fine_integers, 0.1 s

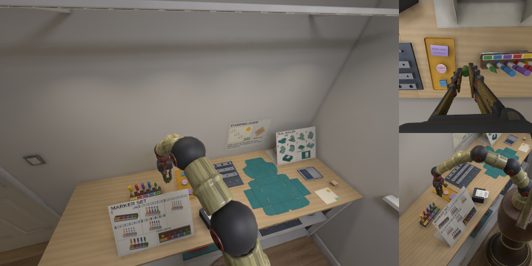R 707 150 161, 1 -1 -100, 9 100 -1, 16. Base. Camera 63 163 1017, 75 -28 -60, -35 -94 0
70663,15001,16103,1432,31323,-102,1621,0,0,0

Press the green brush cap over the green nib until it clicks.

72055,19900,17000,1338,31304,4,40,1,4,0
